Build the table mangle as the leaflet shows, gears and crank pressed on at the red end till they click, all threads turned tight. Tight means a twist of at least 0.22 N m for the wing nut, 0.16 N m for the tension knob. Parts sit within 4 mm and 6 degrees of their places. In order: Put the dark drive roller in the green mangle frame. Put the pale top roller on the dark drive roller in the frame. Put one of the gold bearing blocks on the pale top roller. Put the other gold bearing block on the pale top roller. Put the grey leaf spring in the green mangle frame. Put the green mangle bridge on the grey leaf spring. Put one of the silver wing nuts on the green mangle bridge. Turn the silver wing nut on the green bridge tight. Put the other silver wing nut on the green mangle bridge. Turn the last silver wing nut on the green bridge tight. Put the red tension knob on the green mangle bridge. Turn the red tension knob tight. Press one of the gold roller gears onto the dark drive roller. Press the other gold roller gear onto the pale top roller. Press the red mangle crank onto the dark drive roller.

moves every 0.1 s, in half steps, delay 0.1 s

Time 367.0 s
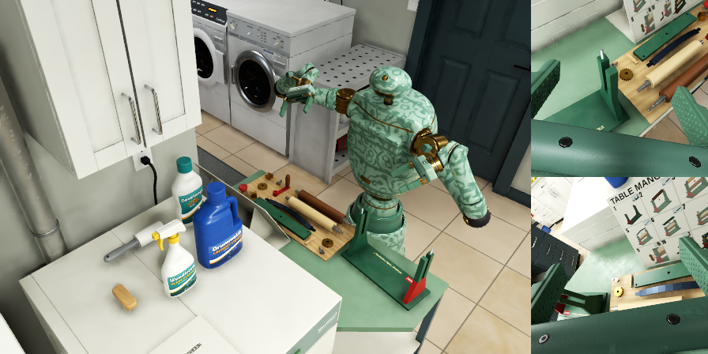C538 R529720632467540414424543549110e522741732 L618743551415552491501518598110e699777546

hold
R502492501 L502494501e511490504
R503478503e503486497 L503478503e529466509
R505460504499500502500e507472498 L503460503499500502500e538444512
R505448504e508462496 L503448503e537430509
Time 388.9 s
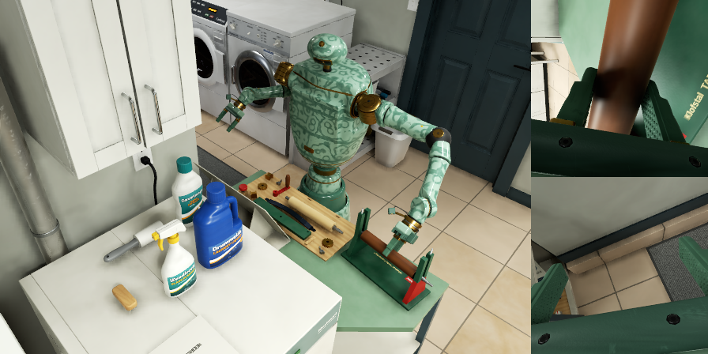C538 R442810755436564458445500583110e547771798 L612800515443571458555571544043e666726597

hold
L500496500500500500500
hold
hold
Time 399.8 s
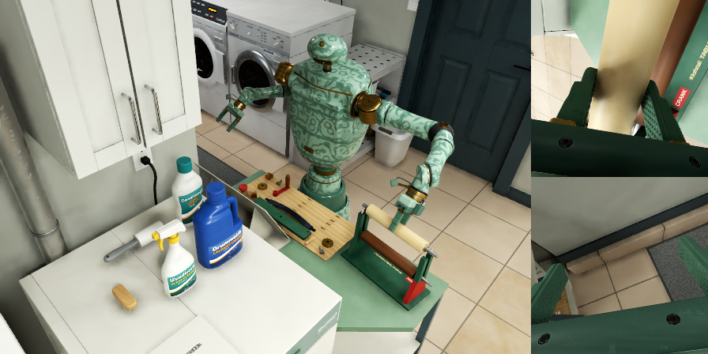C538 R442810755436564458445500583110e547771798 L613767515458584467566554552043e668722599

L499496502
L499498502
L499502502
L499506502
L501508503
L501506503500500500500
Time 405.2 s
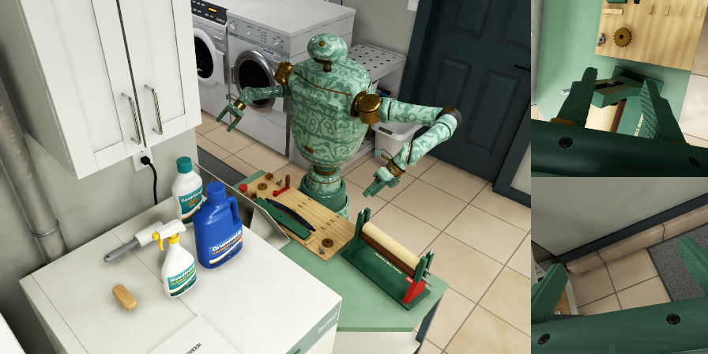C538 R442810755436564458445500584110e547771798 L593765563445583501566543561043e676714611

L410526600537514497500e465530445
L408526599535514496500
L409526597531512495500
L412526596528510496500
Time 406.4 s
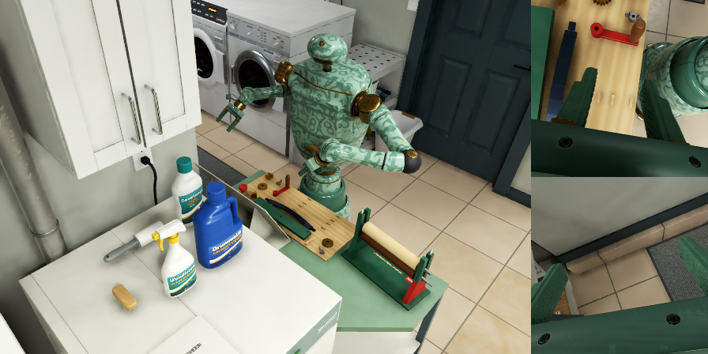C538 R442810755436564458445500584110e547771798 L540782619457581540572504569043e637741581

L415536591506490495500
L417538592503490497500
L421542593501490498500
L426546590498490499500
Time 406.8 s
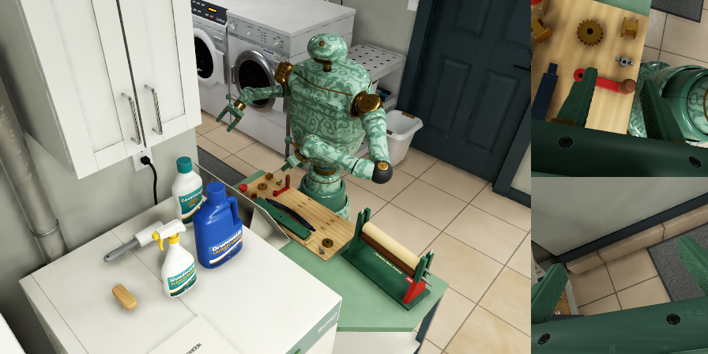C538 R442810755436564458445500584110e547771798 L520791640457581541567498574043e606756581

L433548586497492501500
L443550576497494503500
L456550560497494503500
L469546539
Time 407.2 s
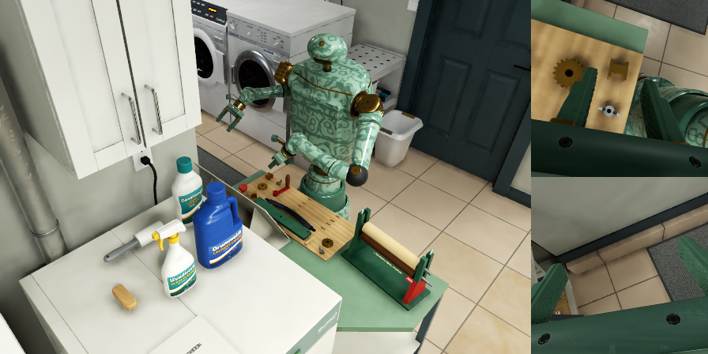C538 R442810755436564458445500584110e547771798 L509800655455581538564500577043e591763588

L483534520
L494524506
hold
hold
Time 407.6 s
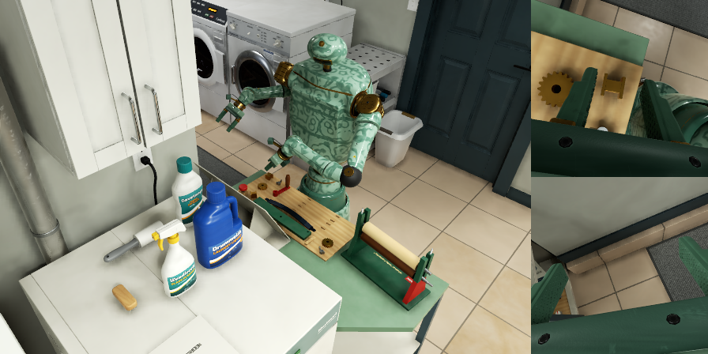C538 R442810755436564458445500584110e547771798 L505807659454581537563500578043e587768593

L501500498
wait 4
L501502498
hold
hold
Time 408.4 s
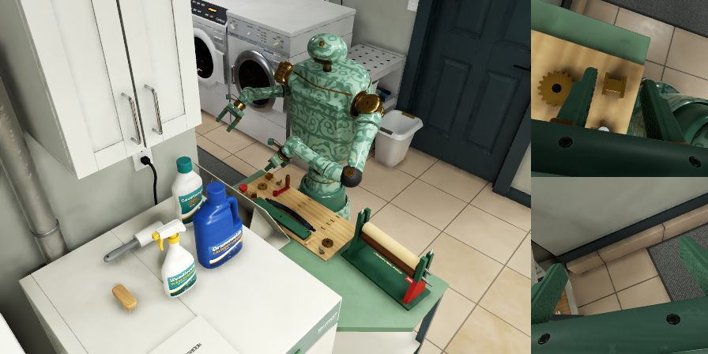C538 R442810755436564458445500583110e547771798 L505807658454581537563501578043e587768593

hold
L499506502
L497516503
L494530506
L494536506
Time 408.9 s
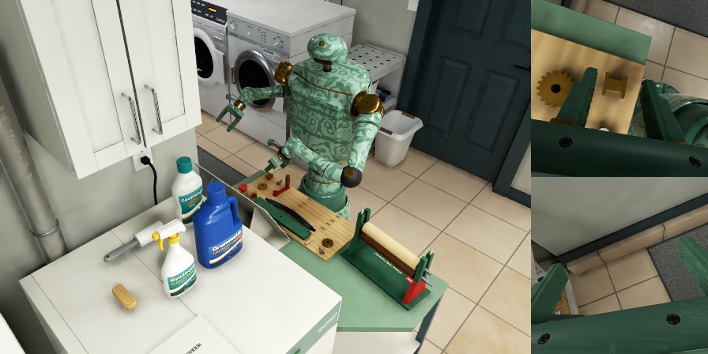C538 R442810755436564458445500583110e547771798 L505809658454581537563501578043e587769593

L494538506
L494534505
L494526505
L497518503
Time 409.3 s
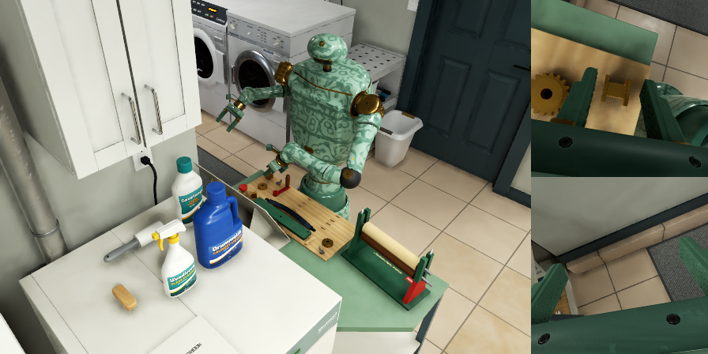C538 R442810755436564458445500584110e547771798 L504817660454581537563500578043e587773596

hold
hold
L500500500
hold
L500500500500500500460
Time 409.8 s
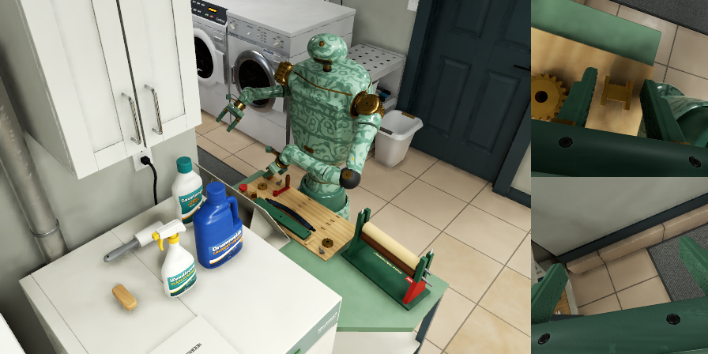C538 R442810755436564458445500583110e547771798 L503819660454581537563501578043e587774597

L502498501500500500460
L502498501500500500460
L500500500500500500490
L500498500500500500490
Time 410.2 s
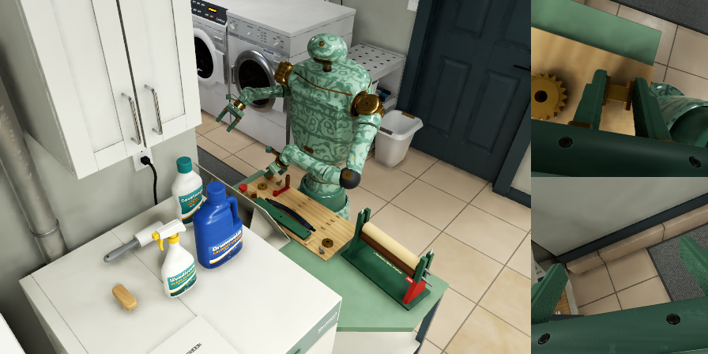C538 R442810755436564458445500583110e547771798 L503819660454581537563500578026e587774597

L500492500500500500490
L500482500
L503466497500498500500
L507450492
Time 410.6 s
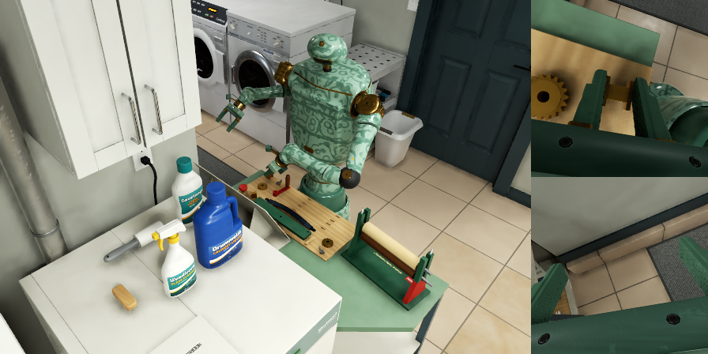C538 R442810755436564458445500583110e547771798 L503815660454581537563500578026e586772596

L513432479500494500500
L518416468500490500500
L528404456500486500500
L533398447500484500500
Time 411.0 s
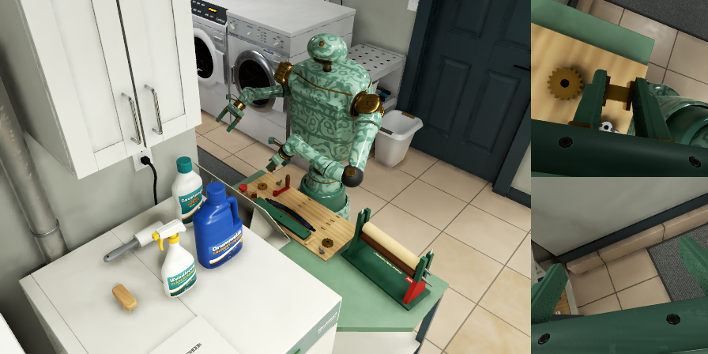C538 R442810755436564458445500583110e547771798 L506802655452581534558501581026e588767591

L537394442500482500500
L537392440500482500500
L537394440501482498500
L537394440501480498500
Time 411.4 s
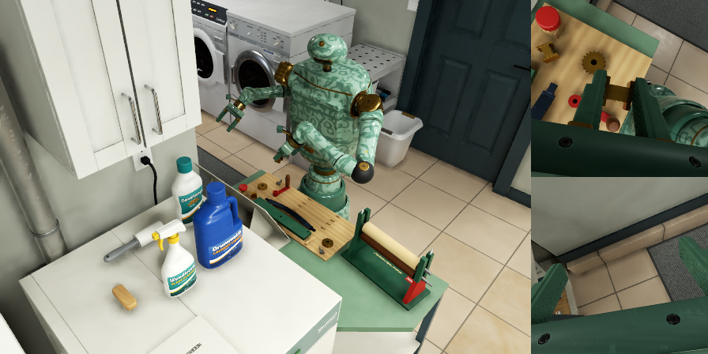C538 R442810755436564458445500583110e547771798 L515777642447581527546501589026e597752581

L537392440500480500500
L538392438498482499500
L541400435498480499500
L546412433500478500500
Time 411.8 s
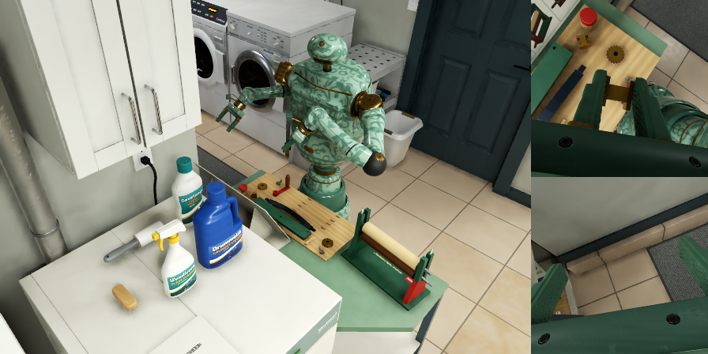C538 R442810755436564458445500583110e547771798 L523755629444581519533501594026e606738576

L555432423500476500500
L562452415501472498500
L569474404500468500500
L575490400500466500500
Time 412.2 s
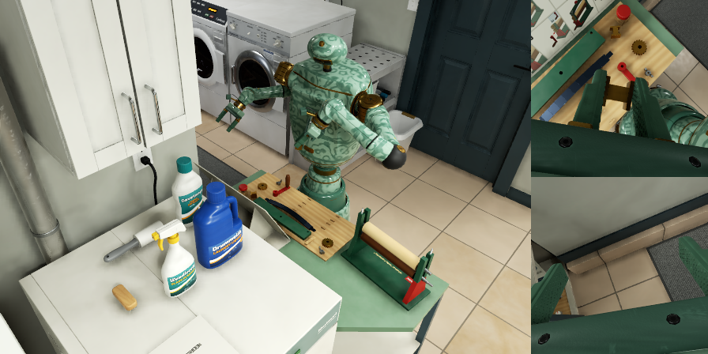C538 R442810755436564458445500583110e547771798 L536745612441580508514501599026e626732576

L581498395500466500500
L583500396501466498500
L583500396501466498500
L581500395500464500500
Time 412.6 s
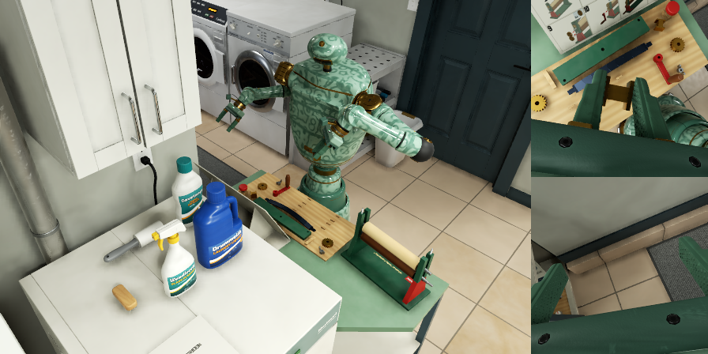C538 R442810755436564458445500583110e547771798 L553745590441581494490500600026e652727586

L581500395498464499500
L583502396498464499500
L583502396500464500500
L582504398500466500500e542476547
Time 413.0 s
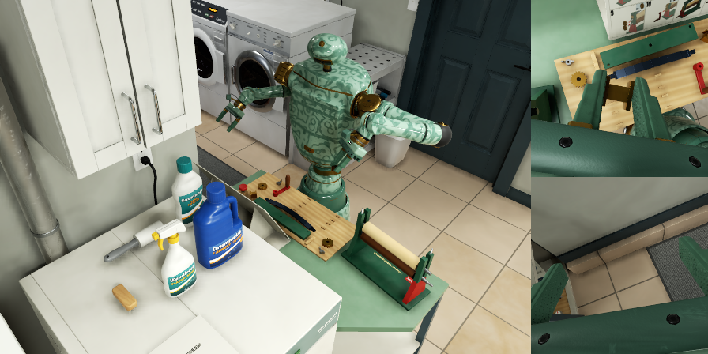C538 R442810755436564458445500583110e547771798 L570745568444580479465500594026e668719599

L581514400500466500500
L576524404498466499500
L566540416498470499500
L553552431498476499500
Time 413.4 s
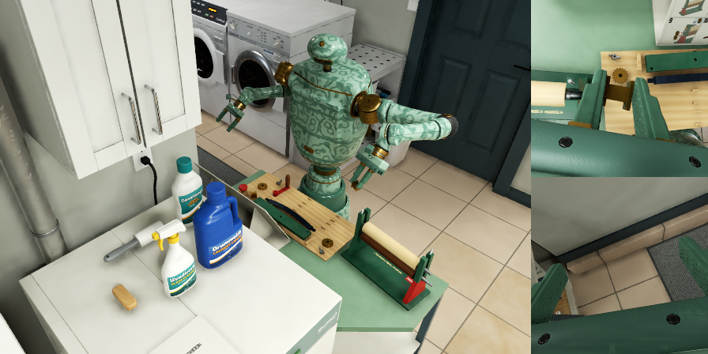C538 R442810755436564458445500583110e547771798 L585750549450580467445500584026e673715606

L538556453501484498500
L523552472501490498500
L510540486
L503526497
